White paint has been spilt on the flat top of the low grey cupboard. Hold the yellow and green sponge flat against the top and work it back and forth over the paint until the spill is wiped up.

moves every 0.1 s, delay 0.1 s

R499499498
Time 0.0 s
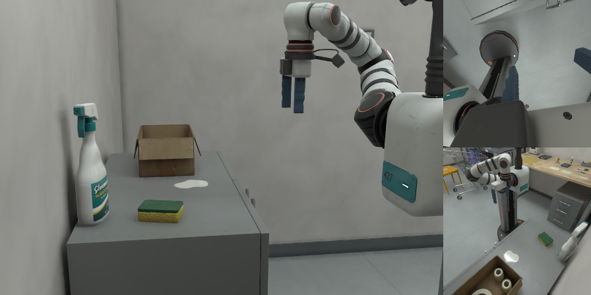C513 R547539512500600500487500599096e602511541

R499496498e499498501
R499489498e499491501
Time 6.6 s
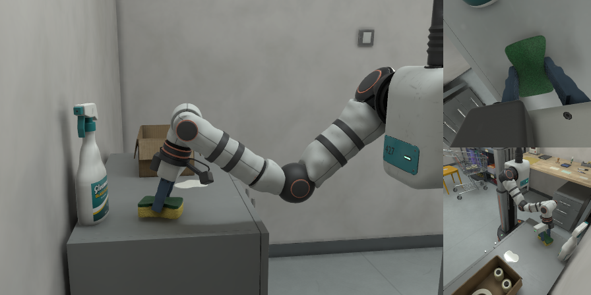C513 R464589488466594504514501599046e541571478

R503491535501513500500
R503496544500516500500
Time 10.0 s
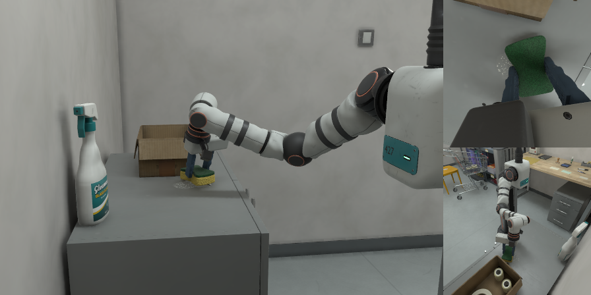C513 R480590557479594527580500561046e551563522

R508512504
R496509496
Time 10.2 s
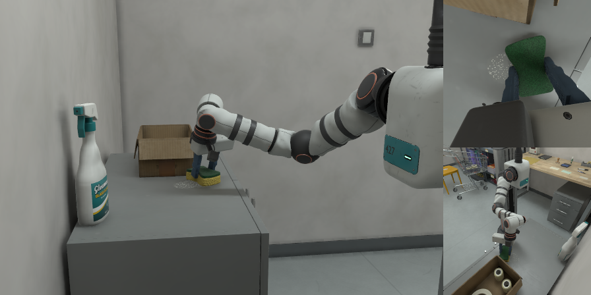C513 R483592560479594527579500561046e556562527

R487503489
R475502482
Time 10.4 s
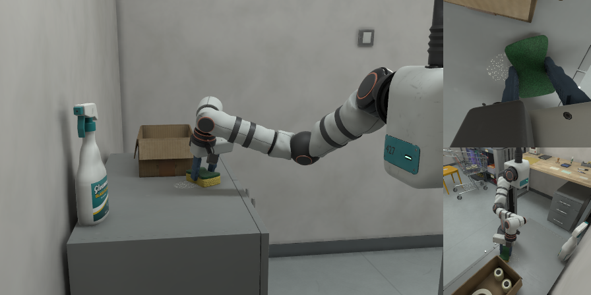C513 R481593559479594527580500561047e555563526

R466502476
R462502471
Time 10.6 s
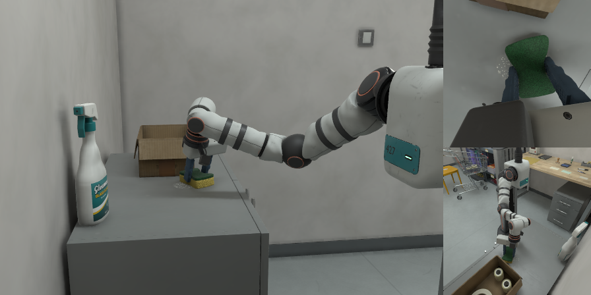C513 R475593555480594527580500560047e549564520

R462501471
R470501477
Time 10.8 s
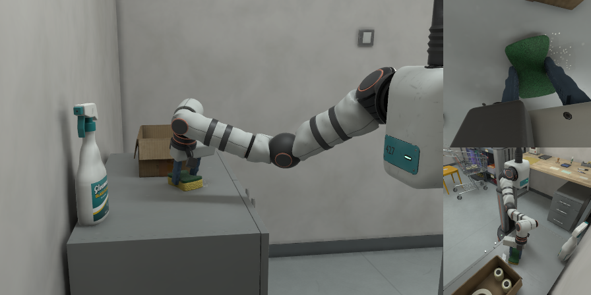C513 R467594549480594527580500560047e540561511

R481501485
R497500498
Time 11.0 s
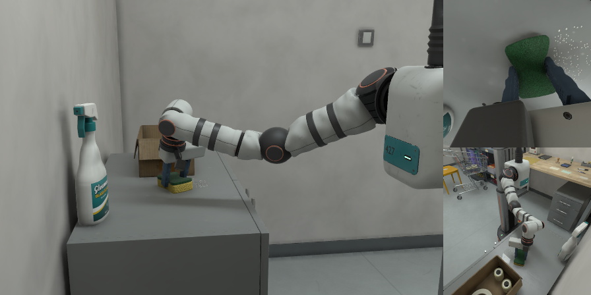C513 R461594545480594527580499560047e534557505

R512501509
R527501522
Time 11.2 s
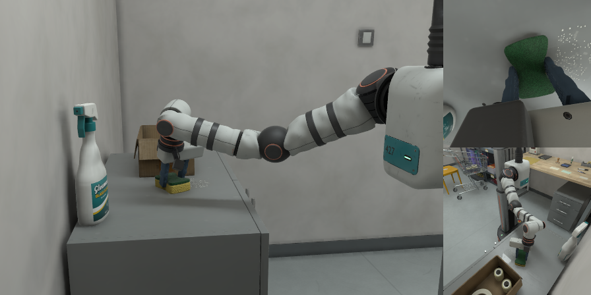C513 R462593545479594527580500561046e533556504

R539501531
R544501535
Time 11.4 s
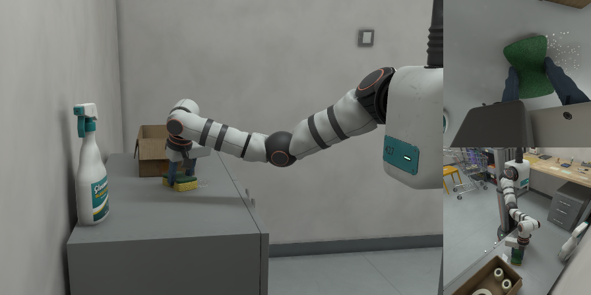C513 R468594551479594527580500561046e538560509

R542500533
R533500525
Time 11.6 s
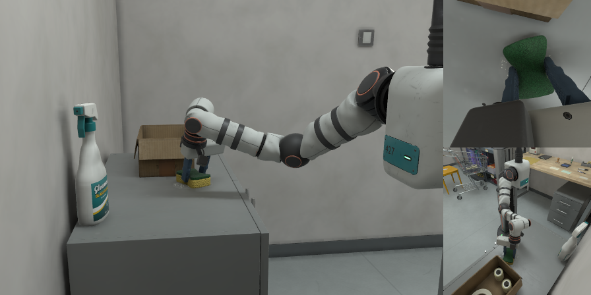C513 R476594557479594527580500561046e548563519

R521500515
R505501501
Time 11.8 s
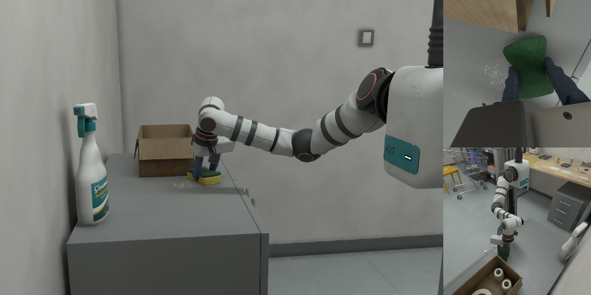C513 R484594564479594527579500561046e557562528

R490501487
R475501474
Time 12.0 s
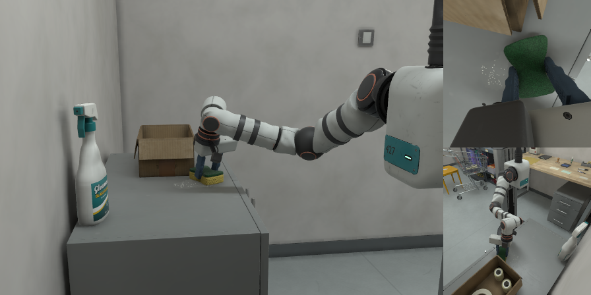C513 R484593563479594527580500561046e559561530

R465502463
R461502458
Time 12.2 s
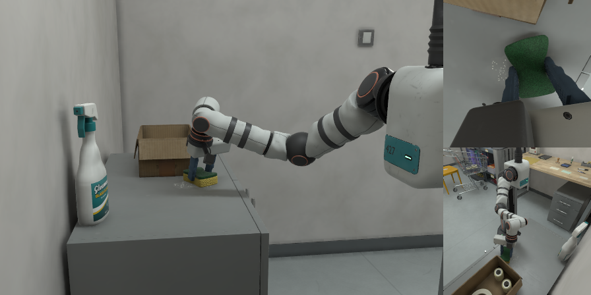C513 R478593557479594527580500561047e552563523

R462501459
R470500468
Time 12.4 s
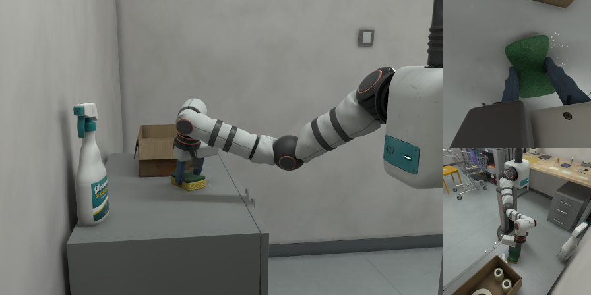C513 R470594548480594527580500560047e543563513

R481500479
R497501494
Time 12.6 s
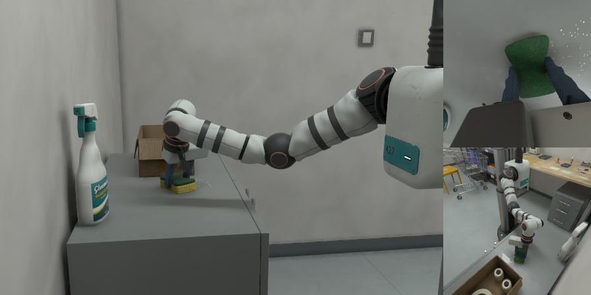C513 R464593542480594527580499561046e537560506

R512501507
R528501520
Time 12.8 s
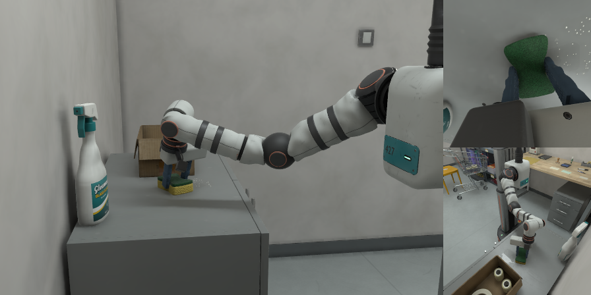C513 R464594542479594527580500561046e536560504

R540501530
R544501534
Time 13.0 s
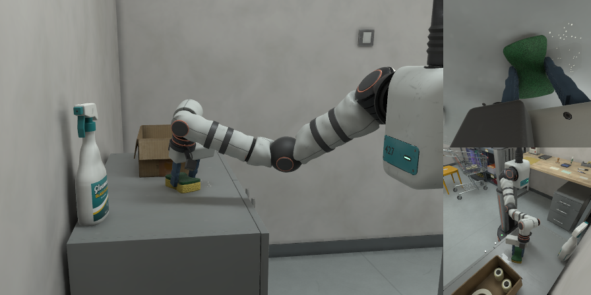C513 R469594546479594527580500561046e541563510

R543500532
R534500524
